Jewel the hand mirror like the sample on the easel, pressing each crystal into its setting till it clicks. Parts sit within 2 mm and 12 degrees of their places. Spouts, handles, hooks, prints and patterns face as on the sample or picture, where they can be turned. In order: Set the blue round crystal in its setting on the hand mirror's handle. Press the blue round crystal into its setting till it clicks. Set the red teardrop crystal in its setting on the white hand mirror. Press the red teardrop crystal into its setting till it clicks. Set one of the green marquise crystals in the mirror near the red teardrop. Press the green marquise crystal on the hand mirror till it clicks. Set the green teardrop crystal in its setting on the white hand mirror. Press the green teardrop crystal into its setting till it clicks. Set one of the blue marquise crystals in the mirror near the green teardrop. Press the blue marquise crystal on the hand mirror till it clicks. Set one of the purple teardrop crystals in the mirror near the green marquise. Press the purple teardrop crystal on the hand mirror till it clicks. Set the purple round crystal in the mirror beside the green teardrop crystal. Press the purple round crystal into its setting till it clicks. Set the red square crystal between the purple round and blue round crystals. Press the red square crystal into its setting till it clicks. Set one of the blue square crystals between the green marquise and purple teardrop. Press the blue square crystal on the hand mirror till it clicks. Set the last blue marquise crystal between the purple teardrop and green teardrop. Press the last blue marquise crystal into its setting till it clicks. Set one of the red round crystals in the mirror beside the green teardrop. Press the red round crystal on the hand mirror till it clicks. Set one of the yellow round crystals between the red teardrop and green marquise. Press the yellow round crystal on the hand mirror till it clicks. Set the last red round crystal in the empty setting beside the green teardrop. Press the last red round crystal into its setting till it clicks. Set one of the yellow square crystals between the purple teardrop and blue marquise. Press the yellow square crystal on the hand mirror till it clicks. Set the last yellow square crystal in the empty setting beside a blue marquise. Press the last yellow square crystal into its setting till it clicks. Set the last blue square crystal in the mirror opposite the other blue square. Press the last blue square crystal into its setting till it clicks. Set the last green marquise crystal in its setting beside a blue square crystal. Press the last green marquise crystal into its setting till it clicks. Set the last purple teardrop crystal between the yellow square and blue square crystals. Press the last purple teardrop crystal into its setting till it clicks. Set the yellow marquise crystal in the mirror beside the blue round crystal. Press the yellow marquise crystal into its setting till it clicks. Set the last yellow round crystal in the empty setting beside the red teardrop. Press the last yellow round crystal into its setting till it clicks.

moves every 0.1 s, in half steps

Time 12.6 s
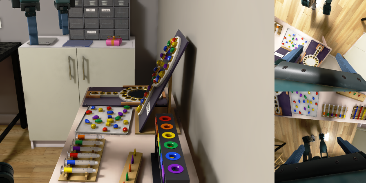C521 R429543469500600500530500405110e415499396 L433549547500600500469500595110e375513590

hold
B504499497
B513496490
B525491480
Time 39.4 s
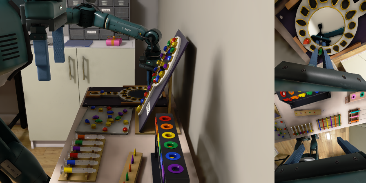C521 R459543399500600500500500400110e417516342 L518613572500600500427500569017e447540588

L498486500
L498494500
hold
L500500500500500500483
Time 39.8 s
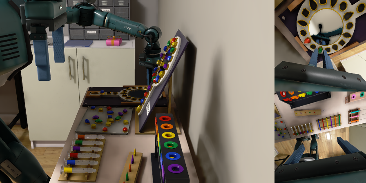C521 R459543399500600500500500400110e417516342 L517611572500600500427500569017e446539588

hold
hold
hold
L500502500
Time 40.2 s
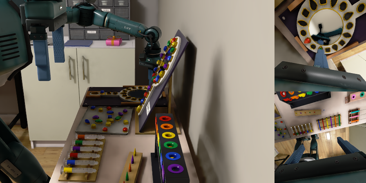C521 R459543399500600500500500400110e417516342 L517611572500600500427500569000e446539588

L500510500
L498520502
L496524501
L493530503
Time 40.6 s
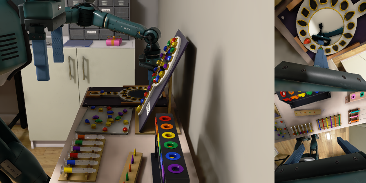C521 R458543398500600500500500400110e417515342 L517612572501600500427501568000e446540588

L493536505
L491540504
L491542504
hold
hold
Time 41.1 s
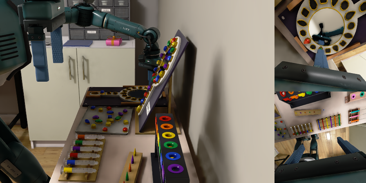C521 R458543398500600500500500400110e417516342 L517612572502600500427502568000e446540589

L495528503
L498514502
L500508500
L500500500
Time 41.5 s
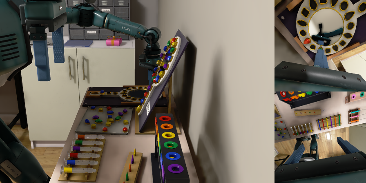C521 R459543398500600500500500400110e418516342 L517612572500600500427500569000e446540588

L500490500
L498478498500502500522
L493476484500504500500
L484484466500506500500
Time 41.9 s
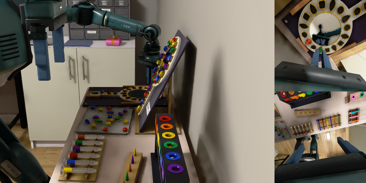C521 R459543399500600500500500400110e418516342 L516609570500600500429500570015e446539589

L475492444500508500500
L465496423500510500500e500488502
L457498410500512500500
L451500400500512502500
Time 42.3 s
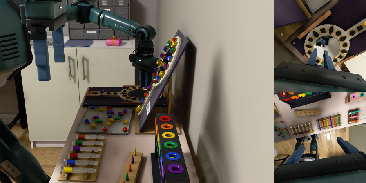C521 R459543398500600500500500400110e418516342 L508608552500600501435500576022e445537589

L450502396500512502500
L450502396500512500500
L450500396500512500500
L450500396500512502500
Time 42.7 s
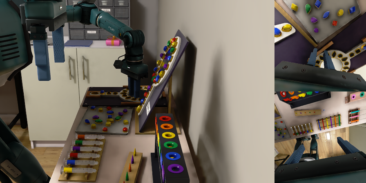C521 R459543399500600500500500400110e418516342 L497608529500600501442499581022e450537586

L450502396498510502500
L451504398498508500500
L456510407498506500500e538502455
L463520423500504502500
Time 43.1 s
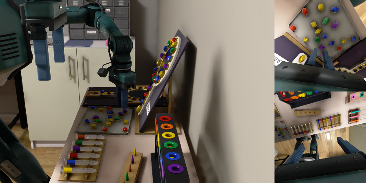C521 R459543399500600500500500400110e417515342 L488609508500600500446500584022e458538576

L476522448500504500500
L484520468
L493510486
R500500500
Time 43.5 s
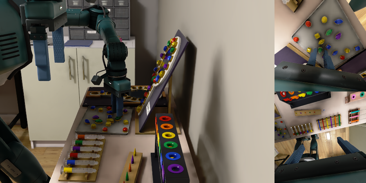C521 R459543399500600500500500400110e417515342 L485613502501600501448500585022e462540571

hold
hold
L500510500
L500520500498500502500
L500518500
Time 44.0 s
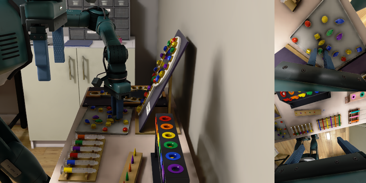C521 R459543398500600500500500400110e417515342 L485615502500600500448500585022e462541571

L502512500
L500508500
L500504500500500500478
hold
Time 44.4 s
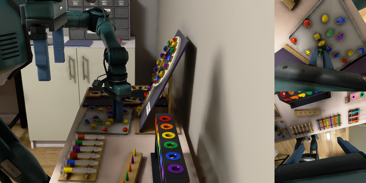C521 R459543398500600500500500400110e417515342 L485617502500600500448500585015e462542570

hold
hold
L500498500
L500488500
L500478502500498500500
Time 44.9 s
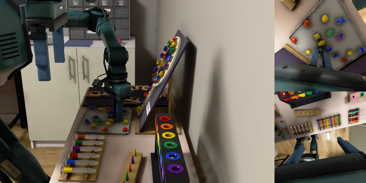C521 R459543399500600500500500400110e417515342 L485616502500600499448500585014e462542571

L500470508502486500500
L501466516502472500500
L503472527500456500500
L503482537500442500500
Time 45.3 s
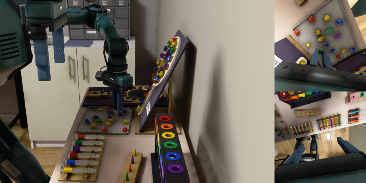C521 R459543398500600500500500400110e417515342 L485609505500600500431500573014e460539574

L503492546500436500500
L504498552500434500500
L504500552500436500500
L502500551502438500500e471496531
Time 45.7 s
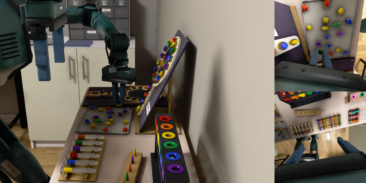C521 R459543399500600500500500400110e417515342 L486608516500600500405500531014e453539582

L502500551502436500500e469492532
L504500552500436500500e467494532
L504500552500436500500
L504500552500436500500
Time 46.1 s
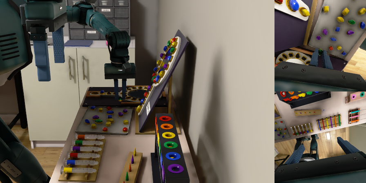C521 R459543398500600500500500400110e417516342 L486608527500600500401500483014e446538589

L504500552500436500500
L504500552500436500500
L504500552502436500500
L504500550502436500500
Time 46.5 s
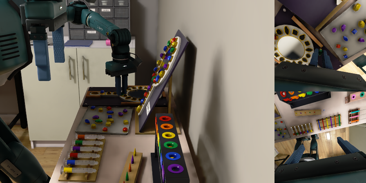C521 R459543399500600500500500400110e417515342 L487608539500600500421500439014e439538594

L504502552500434500500
L504502552500436500500
L504504552500436500500e472496515
L504506552500436500500e475492513
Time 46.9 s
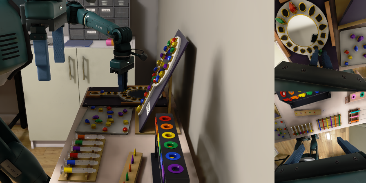C521 R459543399500600500500500400110e417515342 L487608550500600500460500408014e432538598

L503508546500444500500
L503506535500452500500
L501506525500464500500
L501504515500478498500
